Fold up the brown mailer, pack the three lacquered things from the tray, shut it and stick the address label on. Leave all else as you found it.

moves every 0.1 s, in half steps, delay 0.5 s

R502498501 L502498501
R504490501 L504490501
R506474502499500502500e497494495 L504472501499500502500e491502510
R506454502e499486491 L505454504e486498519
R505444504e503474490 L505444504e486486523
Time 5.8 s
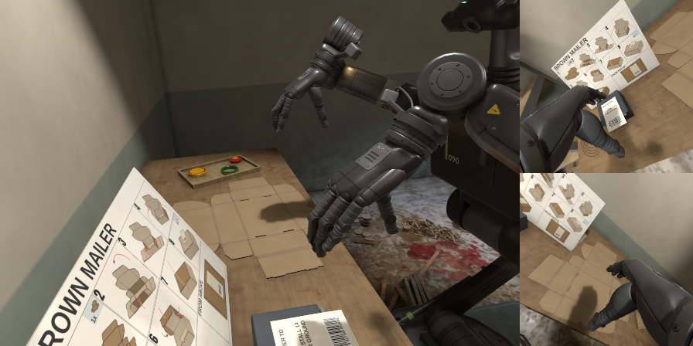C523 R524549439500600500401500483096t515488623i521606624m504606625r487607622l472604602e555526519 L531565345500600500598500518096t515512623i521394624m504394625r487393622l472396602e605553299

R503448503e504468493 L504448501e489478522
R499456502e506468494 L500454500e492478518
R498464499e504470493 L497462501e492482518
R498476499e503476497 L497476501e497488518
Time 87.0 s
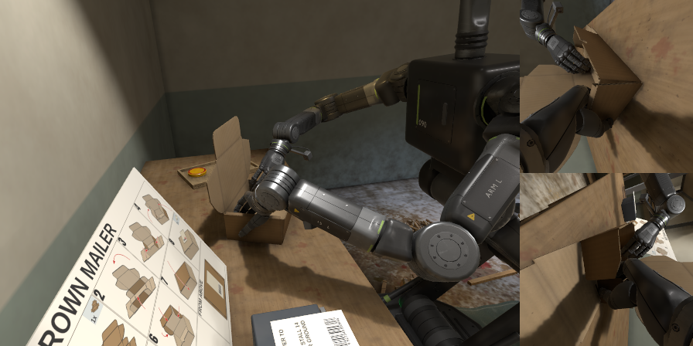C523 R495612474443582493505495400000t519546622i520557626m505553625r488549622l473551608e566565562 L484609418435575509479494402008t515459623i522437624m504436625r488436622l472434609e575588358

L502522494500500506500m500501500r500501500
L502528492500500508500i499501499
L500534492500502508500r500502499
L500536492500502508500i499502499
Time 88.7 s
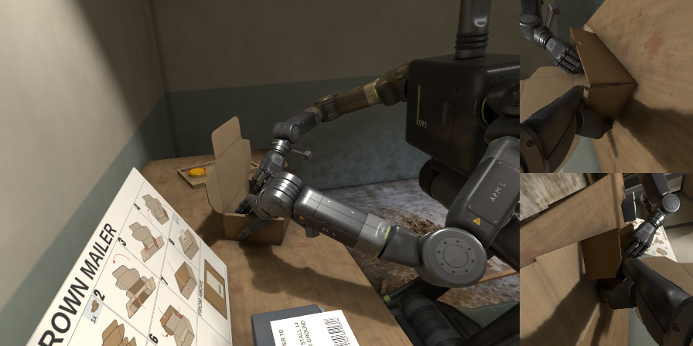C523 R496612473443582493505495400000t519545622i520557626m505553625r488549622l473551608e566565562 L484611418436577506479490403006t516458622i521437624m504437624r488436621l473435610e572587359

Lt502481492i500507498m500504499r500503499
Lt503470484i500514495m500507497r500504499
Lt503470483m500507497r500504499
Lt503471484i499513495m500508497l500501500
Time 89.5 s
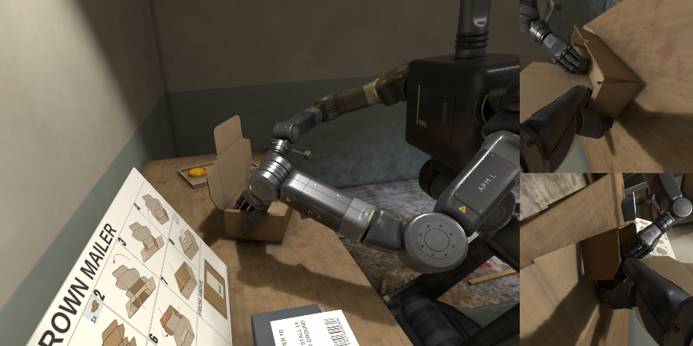C523 R496612474443582493505495400000t519546622i520557626m504553625r487548621l473551608e566565562 L484609419443582501478486404004t516457622i521438624m504438624r487438621l473437610e569583361

L501496498532500491500i500512496l500502499
L501496498532500491500
L499494497532498491500t505472485i500510497r501506498l500506499
L499494496529498494500
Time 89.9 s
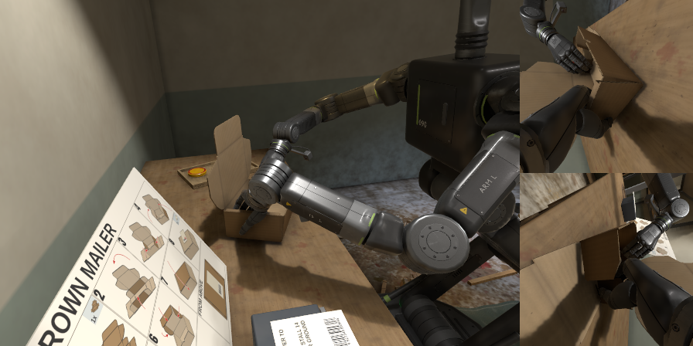C523 R496612474443582493505495400000t519545622i520557626m504553625r487548621l473551608e566565562 L485609419445583509477496403004t515457622i520439624m504438624r487438621l473438610e570585361

L499496497514496509500r501508497l499508498
L499496502499494525500
L501496503490494532500i500508497
L503500503489494534500l499508499
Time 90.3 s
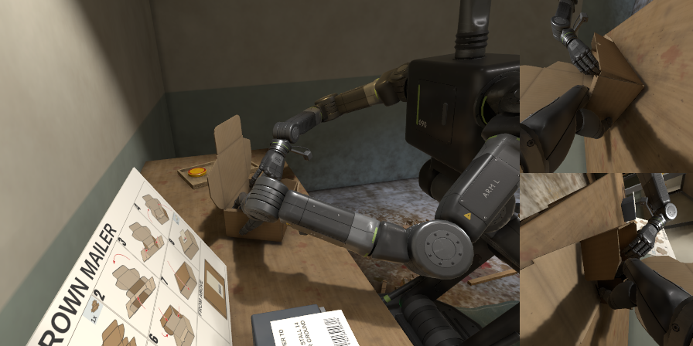C523 R495612474443582493505495400000t519546622i520557626m504553625r487548621l473551608e566565562 L485609419450583527477517404004t514457622i520440624m504438625r487435622l473432610e572587362

L501504503489494536500i500509496
L501506504489494536500
L501506503491496529500t501471484r500505498l500504499
L502514501497498518500m501507497
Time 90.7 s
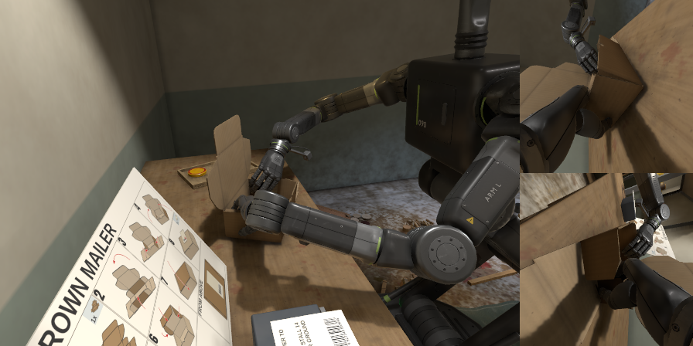C523 R495611474442581493505495400000t519545622i520557626m504553625r487548621l473551608e566565562 L484609418442576528476517404004t515458622i521440624m504438625r487435622l472432609e575590361

L500522500500500513500t498470484l501502500
L500528500502500513500
L501532498502502515500t500470483i499512495m500508496r500503499
L501536498502502515500
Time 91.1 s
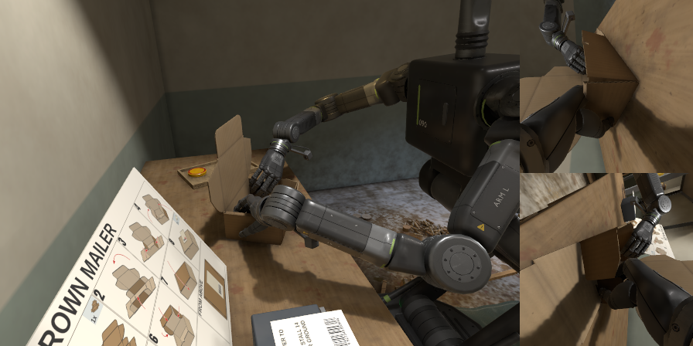C523 R495611474442581493505495400000t519545622i520557626m504553625r487549622l473551608e566565562 L484609419429567519477504403004t520458623i521440624m504439625r488438621l472437609e580593359

L501536498
hold
Lr501503499
hold
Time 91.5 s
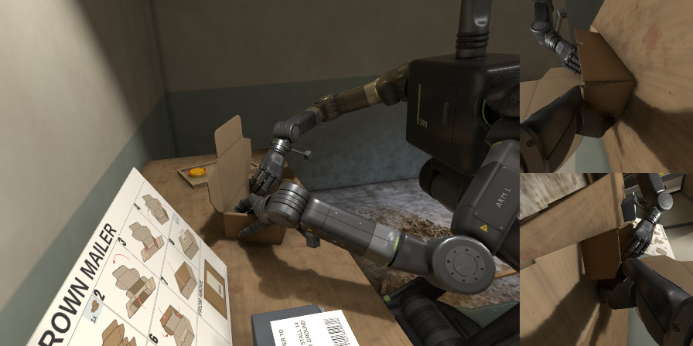C523 R496611474442581493505495400000t519545622i520557626m504553625r487549622l473551608e566565562 L484609419426566516479501402004t520458623i521439624m505438625r487438621l473438609e580593359

hold
hold
Rt499525486i499478490m500491495
Rt498512495i500490496m500496498r500499499
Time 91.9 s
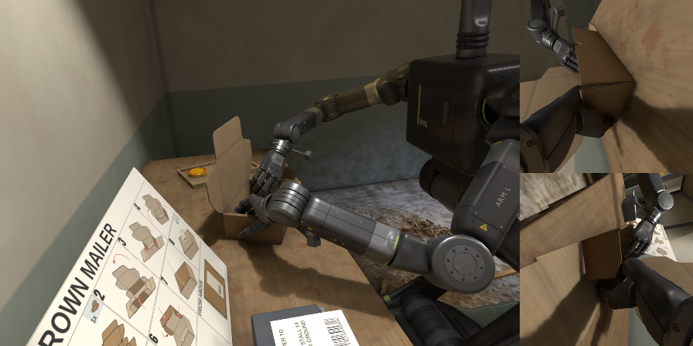C523 R496612474443582493505495400000t519545622i520557626m504553625r487549622l473551608e566565562 L484610419427566515480499402004t520458623i521440623m504439625r487438621l473438609e580593359

Rt499500500i499500500m501500500r500501500
Rt499499500i499501500m501501500l500501500
Rt499498500i499501500m500502500r500502500l500502500
Rt499498500i499502500m500502500r500503500l500503500
Rt499497500i499503500m500504500r500504500l500505500
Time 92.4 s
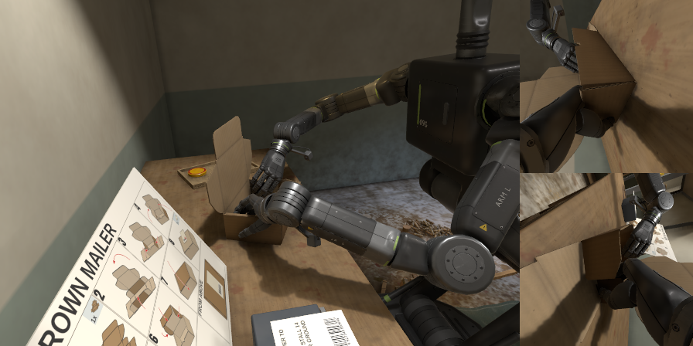C523 R496612474443582493505495400000t520545622i522557626m504553625r487549622l473551608e566565562 L484610419427566515480499402004t520458623i521440623m504438625r488438621l473438609e580593359

Rt498488501i500509499m500510500r501510500l499514501
Rt497487501i501510499r500514500
Rt497490501i501509499r500511500
Rt498494501i501504499l501504500
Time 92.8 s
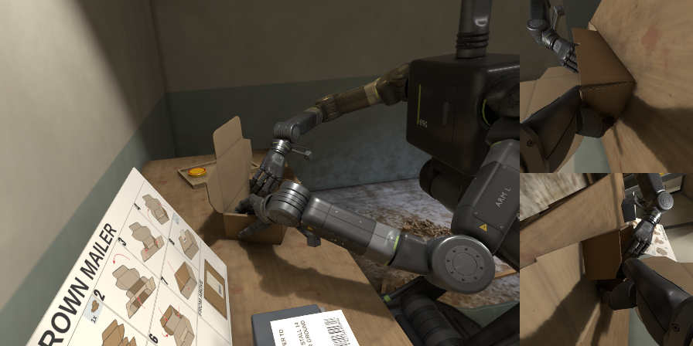C523 R496612474443582493505495400000t519542623i520559626m504555625r487551622l473552608e566565562 L484610419427566515480499402004t519458623i521440623m504438625r488438621l473438609e580593359

Rt498496501
R499500497t499494501i501502500m500502500r500502500l501503500
R503474497499504497500t499489500i501508500m500508500r500507500l500508500
R513440493497508495500t500483500i501514500m500513500r500511500l500513500
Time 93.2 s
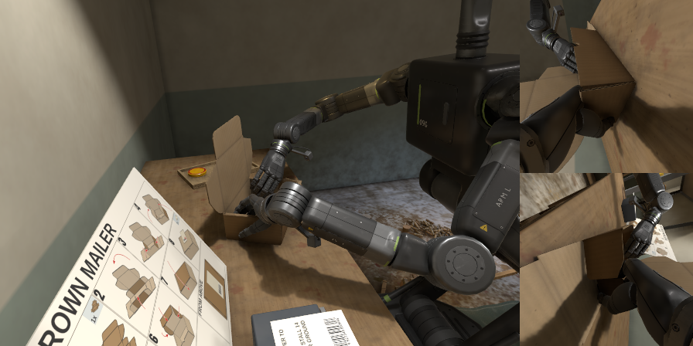C523 R496612474443582493505495400020t517531623i520567625m504565625r487563622l472565609e566565562 L484610419426566515480499402004t519458623i521439623m504438625r488438621l473438609e580594359

R513430493491518489500t501482499i500511500m500512500r500512500l500512500
R511442493481532479500t501493500i499503501
R506458495477542474500t501501500 L502524501499506502500
R505466497477544472500t500504500 L501516503495510488500
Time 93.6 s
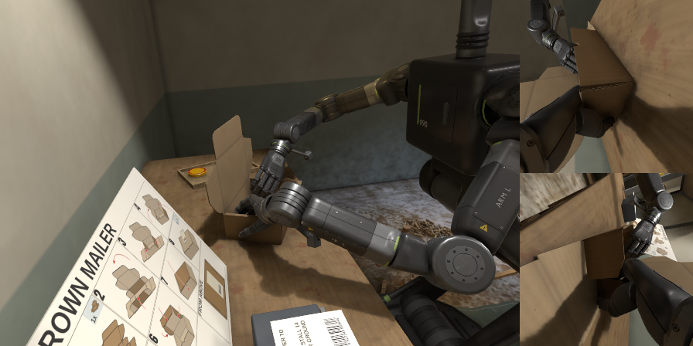C523 R497611474443582493504495400032t514523624i521572624m504568625r487569622l473571609e566565562 L484610419426566515479499402004t519458623i521439623m504438624r488438621l473439609e580594359

R503468497477544472500t500503500i500499500 L501506504495512477500
R503468497475544471500 L501498503494512471500
R498476508479538473500 L509496499496504478500
R489488522486532472500 L519498493499494489500t502473485i500514495
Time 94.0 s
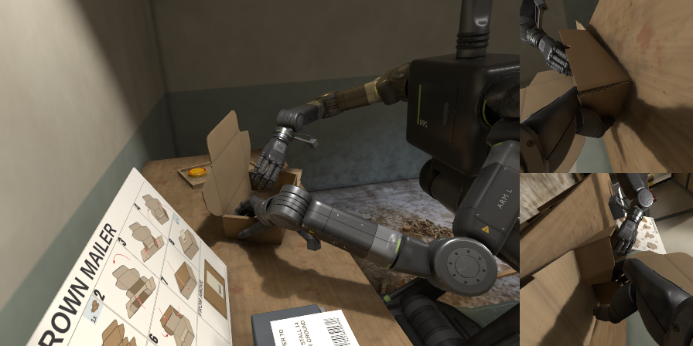C523 R500599473453588494483485403056t515510624i521581625m504580625r487581622l473583609e567562563 L484610418426566516478499402004t519457622i520439623m504439624r488440620l473439609e580593359

R482494532490526472500 L526498491501488498500
R478496535490524472500 L526498489502486501500
R479498533491524470500 L524498491502486501500
R479498533493526470500 L524500491502486501500i500516494r500503500
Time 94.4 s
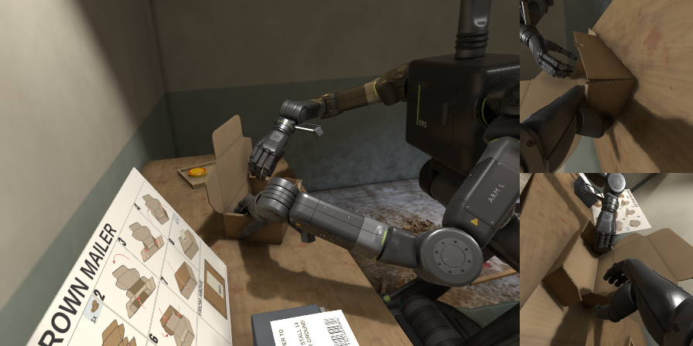C523 R500593473469595492452477415053t515513624i521580625m504580625r487581622l473583609e567563563 L484610419440578518472500404003t519456622i520438624m504438624r488439620l473439609e573588361

R479496533492524472500 L524498491503486499500
R479494533490524472500 L524498491503486499500
R478494531490524472500 L518502497496490499500
R478494531492524472500 L510508503485496500500t500474486m500508497r500504499
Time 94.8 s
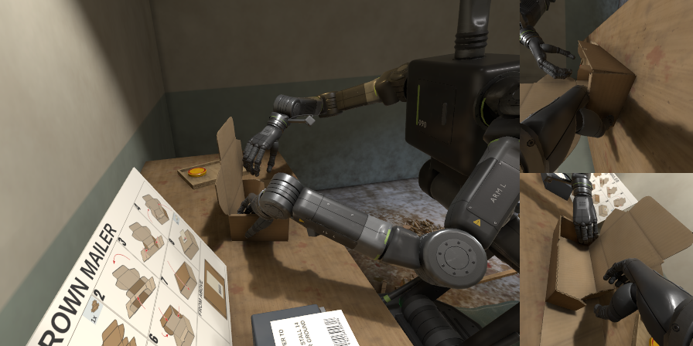C523 R497593479485598489435482426053t515513624i521580625m504580625r487581622l473583609e566562563 L488610417439578513479500402003t519456622i521437624m504438624r488439620l473439609e578591357

R483496522494518479500 L503510503484500499500
hold
Rm499500500
hold
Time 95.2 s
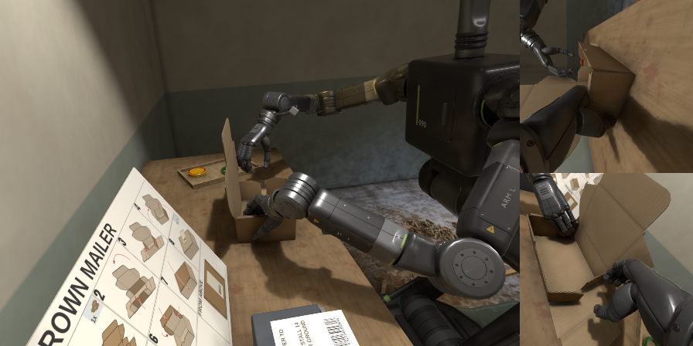C523 R493592486503599483421493439053t515513624i521580625m504580625r487581622l473583609e565560562 L493610416438578507489501401003t520456622i521437624m504439624r488440621l473439609e582593355

hold
R535512515499488510500t500504500i500496500m500496500r500496500l500497500 L502512501494500498500
R568526532496476520500t500505500i500495500m500495500r500495500l500496500e572496558 L502514501492500498500
R584538541493470523500t500501500i500499500m500499500l500496500e594490569 L504514501488500498500
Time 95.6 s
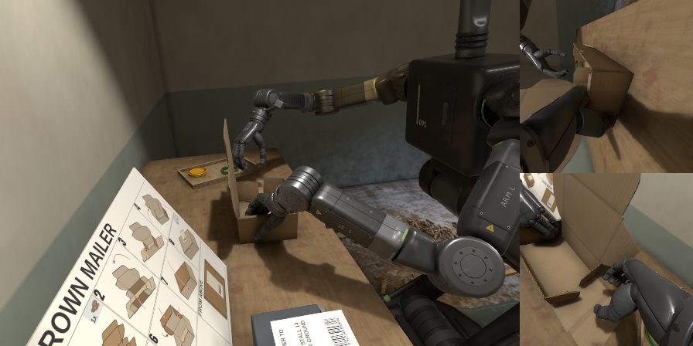C523 R490592489513597479415500448053t515513624i521580625m504580625r487581622l473583609e563560561 L493610416438578501490493401002t520456622i521437624m504440624r488442621l473439609e581592355

R576544530493472523500t500509499i500496500m500498500 L503516503488500498500t499475486i499517493m501506498
R554560500495482515500t500501500i500498500
R529566469498492506500t500506500i500496500m500497500 L502516501
R510552440t500498500i500501500m500499500
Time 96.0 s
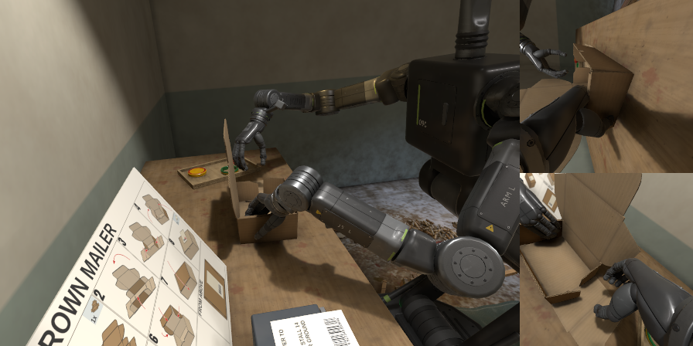C523 R494594491510597479418496443049t515515624i521578625m504578625r487579622l473581609e570560567 L493610416438579500490492401002t520456622i521437624m504440624r488442621l473439609e580591355

R503526430i500501500
R502508425500500500500m500501500
R501498431t500502500i500497500m500497500r500497500l500498500
R505496443t500504500i500495500m500495500r500495500l500496500
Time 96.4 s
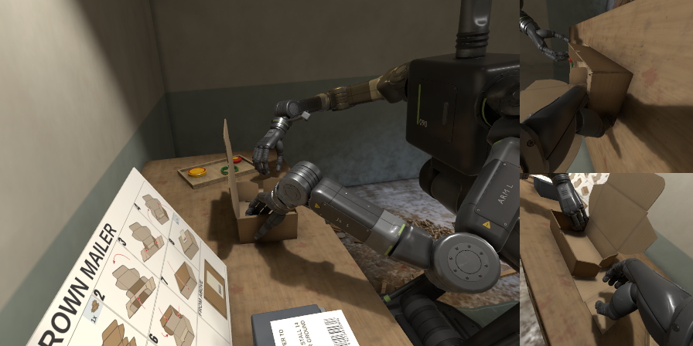C523 R508606493500597476429483431040t515520624i521574625m504575625r487576622l473578609e581561574 L493610416438578495491487401002t519456622i520438624m504440624r488443620l473439609e579591356

R511496459i500495500r500495500l500496500
R512498468t500504500i500495500m500495500r500495500l500496500
R514498469i500495500m500495500r500495500l500496500
R514498469t500503500i500496500m500495500r500495500l500495500
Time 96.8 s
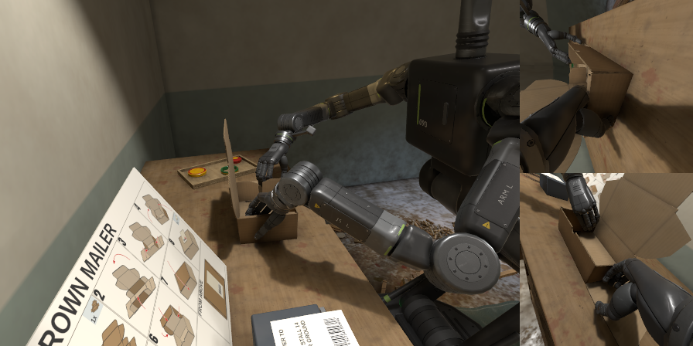C523 R509610481501597476429483431041t515519624i521575625m504575625r487576622l473578609e575567567 L493610416438578495491487401002t519456622i520438624m504440624r488443620l473439609e579591356

R514498469503500499500t500499500i500496500m500495500r500495500l500495500
R515498471506500494500i501500500m500495500r500495500l500495500
R515498478509500490500m500495500r500494500l500495500
R511498487507498490500m500495500r500494500l500495500
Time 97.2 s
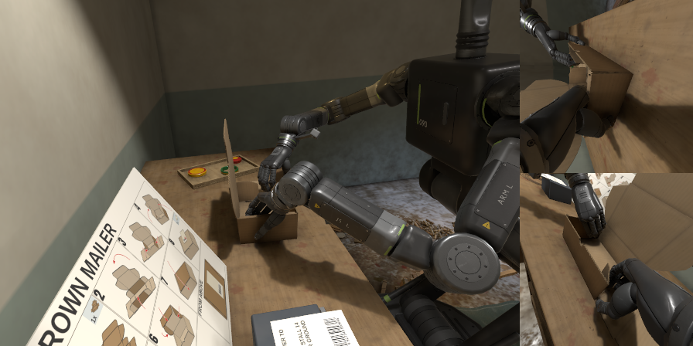C523 R511609473501597476429483431030t515523624i521567625m504568625r487569622l473573609e573570564 L493610416438578495491487401002t519456622i520438624m504440624r488443620l473439609e579591356

R504498495506498494500m500495500r500494500l500495500
R499498497506500495500m500495500r500494500l500495500
R496500499506500495500m500495500r500494500l500495500
R496500499504500495500m500495500r500495500l500495500
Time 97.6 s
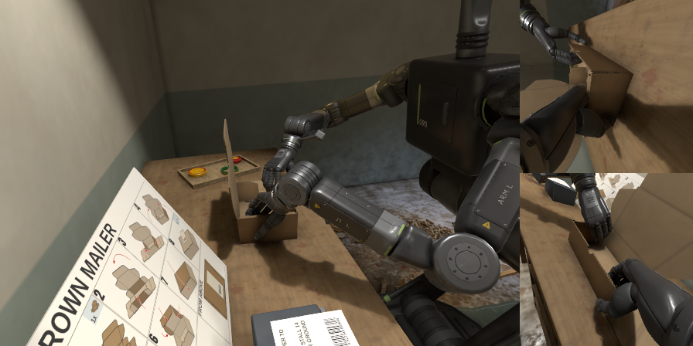C523 R514609467503598479429487431025t515523624i521565625m504562625r487563622l473567609e569572560 L493610416438578495491487401002t519456622i520438624m504440624r488443620l473439609e579591356

R496498499504500495500t501509499i499496499m500499499r500501500l500498500
Rt502523494i499489497m501497497
Rt502527492i499487496m501496497
Rt501512496i500497498m500505500r500508501l499507501
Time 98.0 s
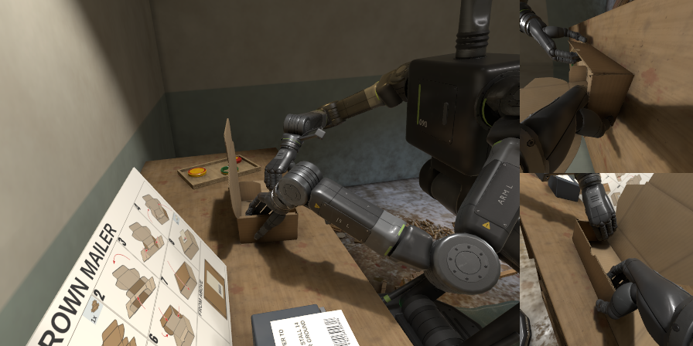C523 R515609466508598483429494430023t515523624i521565625m504555625r487555622l473560609e567572558 L493610416438578495490487401002t519456622i520438624m504440624r488442620l473439609e579591356

Rt499491501i501511501m499517502r500519501l499518502
Rt498477502i501519501m500528503r501522500l499523501
Rt498475502i501521501r500521499l500517499
Rt499484500i500516499m500516500r500513499l501512498
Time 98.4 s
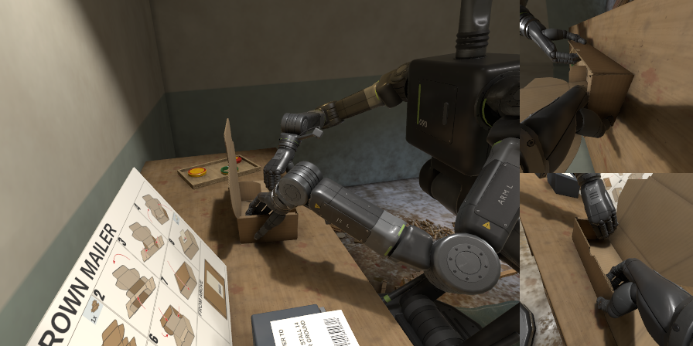C523 R514609466511598485428497430009t517533623i520562625m505550623r487555622l473557609e566571557 L493610416438578495490487401002t519456622i520438624m504440624r488443620l473439609e579591356

Rt500495500i500510499m500509499 Lt499474486m500505499
Rl501504499
Rm500502500
Ri500499500
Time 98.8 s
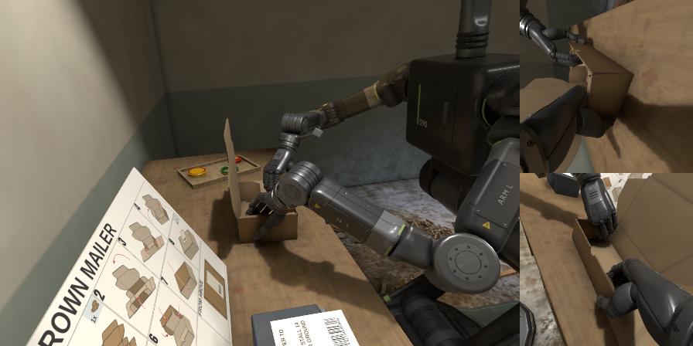C523 R514609466510598485428497430049t515514625i521580626m504576626r488578622l471580611e566571557 L493610416438578495490487401002t519456622i520438624m504440624r488442620l473439609e579591356

R502496501499500502500i500495501
R503478503496500505500i500495501
R507456504491500508500
R506432508491500508500i500497500e504470522
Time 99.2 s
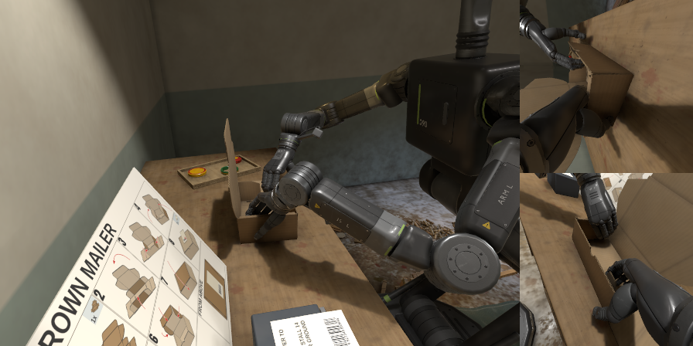C523 R514609466510598485429497430063t515509625i521590625m504584625r487585622l473587609e565571557 L493610416438578495491487401002t519456622i520438624m504440624r488442620l473439609e579591356

R502422515i499497500
R486430544503500499500i500499500
R477446574504500495500
R470460595502502492500
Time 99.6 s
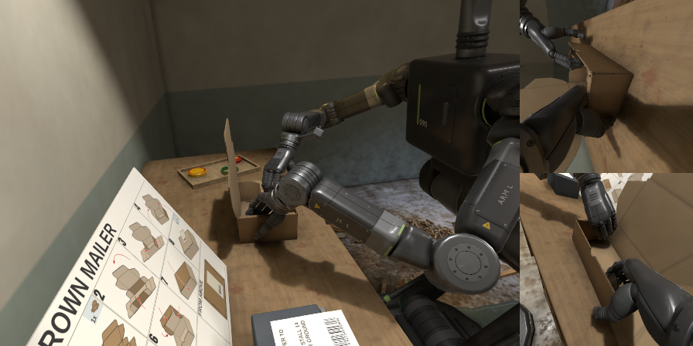C523 R514606466508598484429494430062t515509625i521587625m504585625r487585622l473587609e567570559 L493610416438578495490487401002t519456622i520438624m504440624r488442620l473439609e579591356

R473468599499504489500
R483484593485512483500
R495502584469518478500
R504512575460524475500
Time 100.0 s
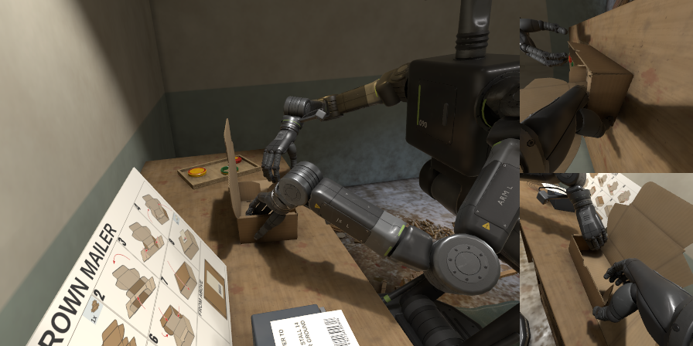C523 R513591475507598482429492430060t515509625i521584625m504585625r487585622l473587609e568562565 L493610416438578495490487401002t519456622i520438624m504440624r488442620l473439609e579591356

R507516563460526475500 L501514498501502498500
R509518557458526474500 L502512494511502497500
R512520556458524474500 L502510492523500499500
R511524564460524475500 L502508488532500499500t499475487m500506498r500502499
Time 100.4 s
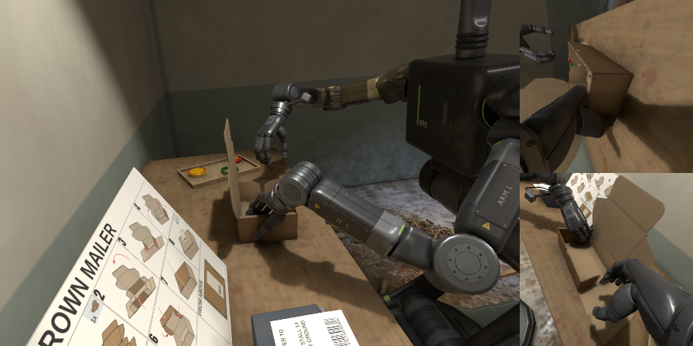C523 R509587492515596475424494435060t515509625i521584625m504585625r487585622l473587609e578557573 L493610416438578495490487401002t519456622i520438624m504440624r488442620l473439609e579591356

R511530571463524478500 L502506486533502502500
R506540580473518485500 L502504486533502502500
R504544581486508491500 L502500488531500501500
R503530551495502496500 L500500492520500502500
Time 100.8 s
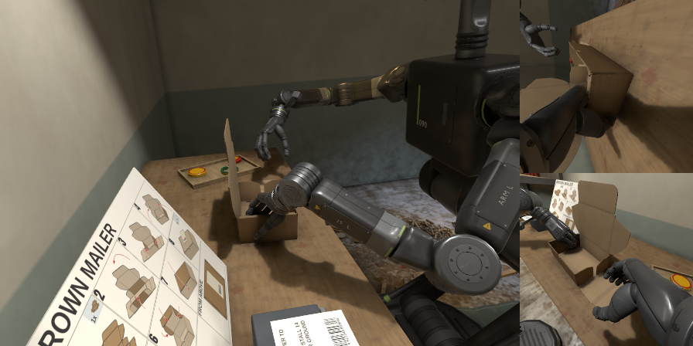C523 R511590504523580445413492452060t515509625i521584625m504585625r487585622l473587609e590555579 L493610416438578500490492401003t518456622i520438624m504440624r488442621l473439609e581592355

R502512520e500496500
L501498498
hold
R501498496
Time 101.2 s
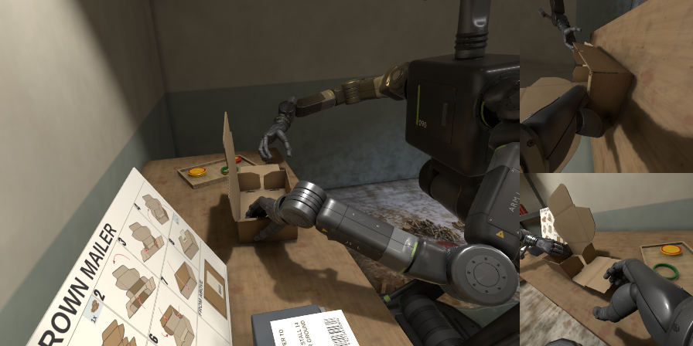C523 R512597519523562425406495466060t515509625i521584625m504585625r487585622l473587609e597554582 L493611415437576517490514402003t518456622i520438624m504439625r487442621l473439609e587596354

hold
hold
L503496497
R501496496
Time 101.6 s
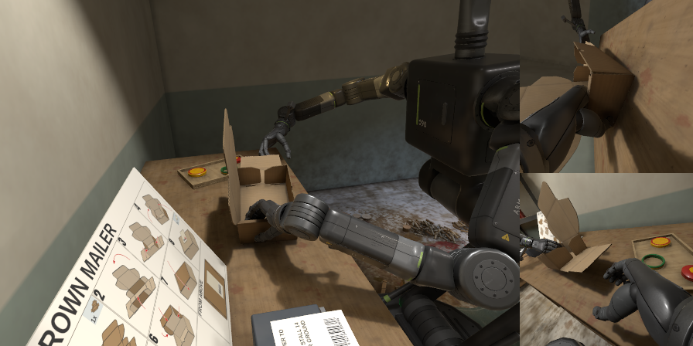C523 R513600524524561425406495466060t515509625i521584625m504585625r487585622l473587609e597554582 L493611414437574522490520403003t518456622i520438624m504439625r487441621l473439609e588596354

hold
L503498497
hold
hold
R514514481500502500500
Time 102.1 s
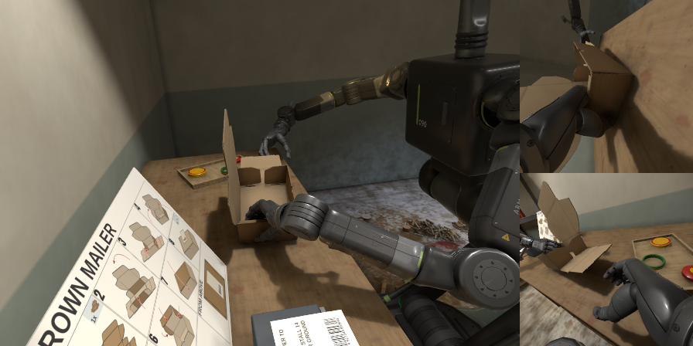C523 R513599524524561425406495466060t515509625i521584625m504585625r487585622l473587609e597554582 L493610414437574522490520403003t518456622i520438624m504439625r487441621l473439609e588596354

R523526465500504500500
R524526457500504500500 Lt499476487i500517493m501507496r501504499
R516514457
R511506457
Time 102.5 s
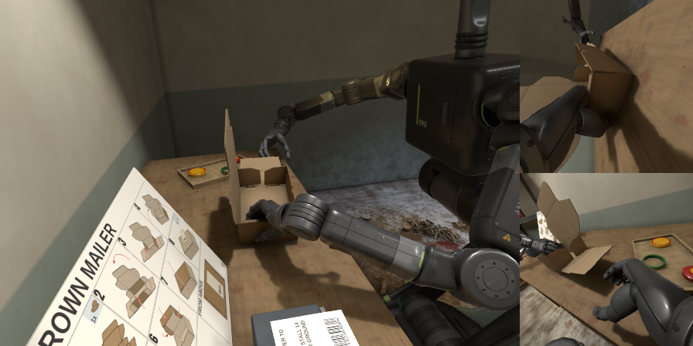C523 R512599524524561425406495466060t515509625i521584625m504585625r487585622l473587609e597554582 L494610414437574522490520403003t518456622i520438624m504439625r487441621l473439609e588596353

R504500459502498501500 L502498501498500499500
R496498472510490507500 L501500504488500498500
R488496486519480514500 L500502506473500498500
R483494495524476518500 L500502508465500499500
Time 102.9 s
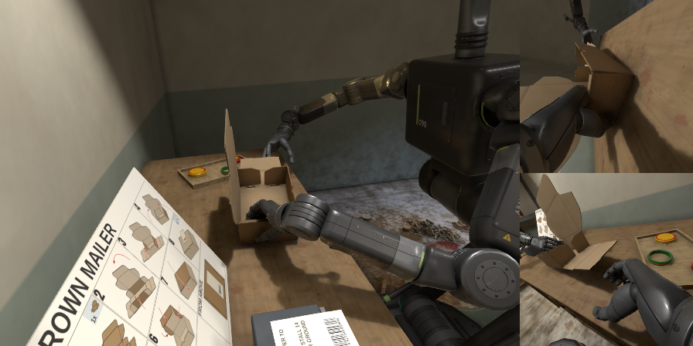C523 R516604516522561424405495469060t515509625i521584625m504585625r487585622l473587609e599554582 L494610414437574522490520403003t518456622i520438624m504439624r488441621l473439609e588596353

R483492493524474518500 L501504509463500499500
R483484488523474520500 L501508509463500497500i501518493m500506498r500501500
R482474484523472520500 L501510509463500497500
R481466479523474522500 L501514509463500497500i501517493m500505498r500498501
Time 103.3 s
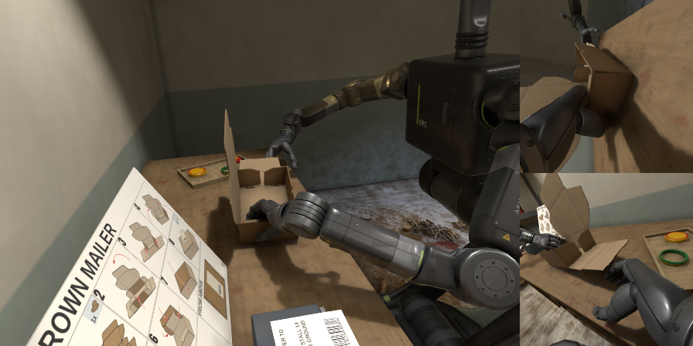C523 R516605511524567430408493462060t515509625i521584625m504585625r487585622l473587609e596556581 L494611414437577515490511401003t518456622i519438624m504439624r488442621l473439609e586594353

R482462476523474522500i499501500 L502516507466500496500
R482462471522474524500 L503516503476500497500i500516494m500502499r499498500
R482464471520474523500 L502516501
R482468469520476523500 Lt497473486m500501500r500501500
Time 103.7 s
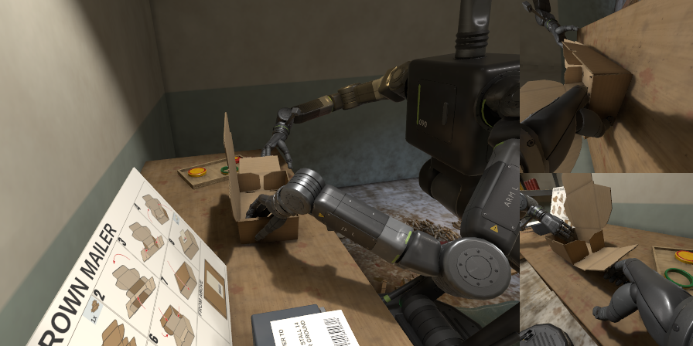C523 R512603510526581447418489444060t515509625i521584625m504585625r487585622l473587609e590559578 L493610415438578495490485402002t519457622i520438624m504441623r488444620l473439609e579590355

R483468467519476525500i501501500 Lr501503499
R484470465519476527500 Lr500502499
R484474464519476527500 Lr500499500
R484478464519478527500
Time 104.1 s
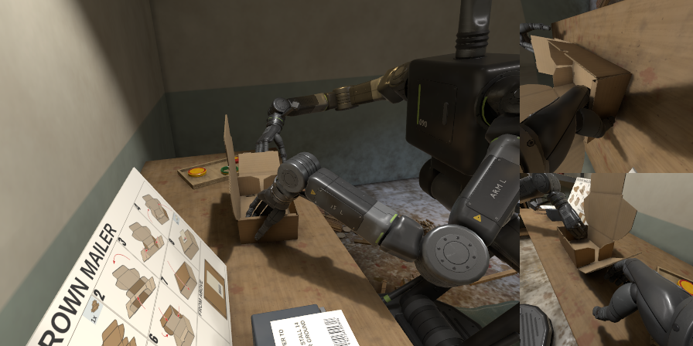C523 R509597506521590462430487430061t515509625i520584626m504585625r487585622l473587609e583559575 L493610416438577482491470405002t520458623i519439623m504442623r488442621l473439609e575587357

R483478461517478526500 Lr500500501
R485480460516476528500
R486484458516476528500i500501499e471496480
R484486457514478528500e472496481 Lt497474486r500497501
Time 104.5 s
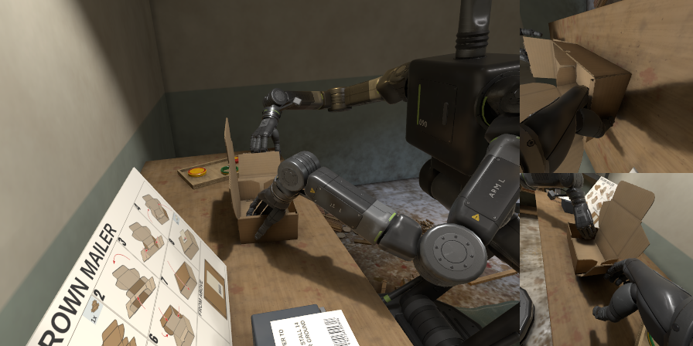C523 R505591500509597478446486417061t515509625i521584626m504585625r487585622l473587609e576560571 L493611417438577482490470405003t519458622i519438623m504442623r488444620l473439609e575587357

R485488455514478529500
R485492455514478529500i500500501
R487496456514478529500m500501500
R486498458513478531500 Lr500501499
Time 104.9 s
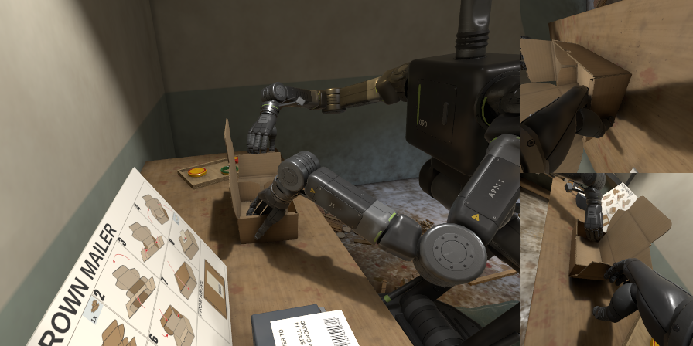C523 R501587492490599491465488407061t515509625i521585625m504584625r487585622l473587609e569560566 L493610417438577482490470405003t519458622i519438623m504442623r488443621l473439609e575587357

R486502458513478531500
R486508452513478531500
R487522448511480531500 Lr500502499
R488546450507486523500
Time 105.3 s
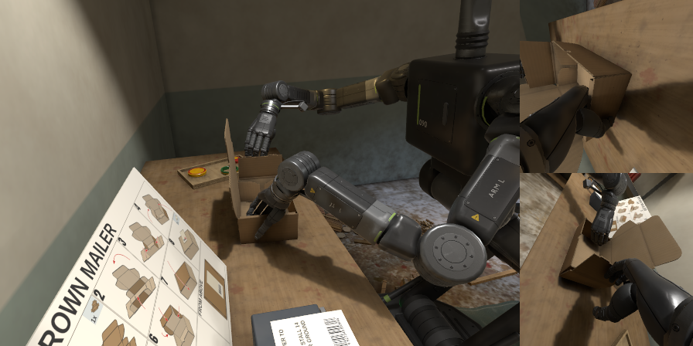C523 R497585484471596498483492402061t515509625i521585626m504584625r487585622l473587609e564560562 L493611416438577482490470405003t519458622i519438623m504442623r488440622l473439609e575587357

R492566458503494511500
R494550473i500505499
R497522489i500505499
hold
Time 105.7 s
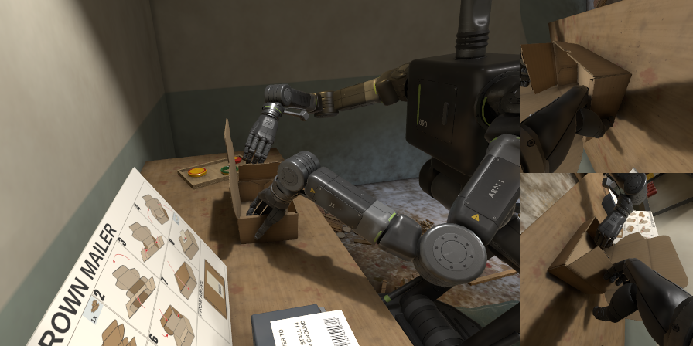C523 R493587475450587500499499400059t515509625i521581626m504585625r487585622l473587609e561563557 L493611416438577482490470405003t519458622i519438623m504442623r488442621l473439609e575587357

Ri500503500
Ri501502500
R501506498502500501500t500504500i501494501m500495500r500495500l500495500
R499518497504498501500
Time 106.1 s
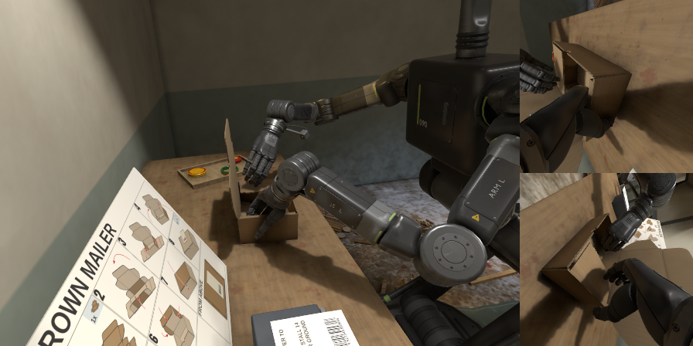C523 R492596469446584499502500400061t515509625i521584625m504585625r487585622l473587609e560568554 L493611416438577482490470405003t519457622i519438623m504441623r488443620l473439609e575587357

R497528497t500504500m500495500r500495500l500495500
R496530499506498500500t500504500i500495500m500497500
R496530499508498500500t500509500i500491500m500492500r500493500l500493500
R497528497508500500500t500511500i500488500m500488500r500489500l500489500
